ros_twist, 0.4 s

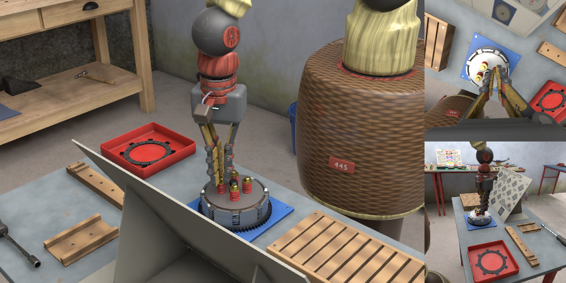R 487 -134 96, -1 0 -100, 30 -95 -1, 6. Camera 1154 331 620, -71 -51 -49, -57 82 -3

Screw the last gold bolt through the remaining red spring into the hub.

twist: {linear: {x: 0.000, y: -0.001, z: 0.000}, angular: {x: 0.00, y: 0.00, z: 0.00}}
gripper: {position: 0.016}
